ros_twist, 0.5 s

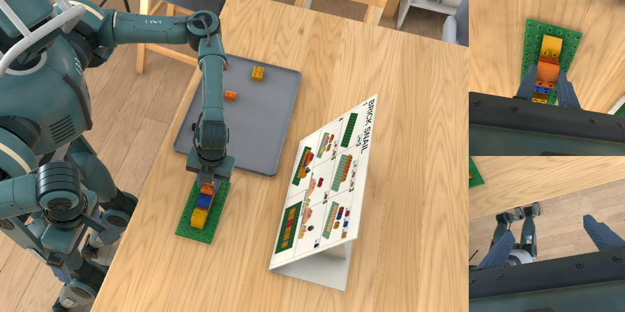R 325 -354 326, 0 0 -100, 0 -100 0, 110. L 464 14 64, 0 -1 -100, 100 1 0, 31. Base. Camera 645 -718 1241, -10 58 -81, 96 28 8

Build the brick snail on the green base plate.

right_twist: {linear: {x: 0.000, y: 0.000, z: 0.000}, angular: {x: 0.00, y: 0.00, z: 0.00}}
right_gripper: {position: 0.110}
left_twist: {linear: {x: 0.000, y: 0.000, z: -0.014}, angular: {x: 0.00, y: 0.00, z: 0.00}}
left_gripper: {position: 0.000}
cmd_vel: {linear: {x: 0.000, y: 0.000}, angular: {z: 0.000}}
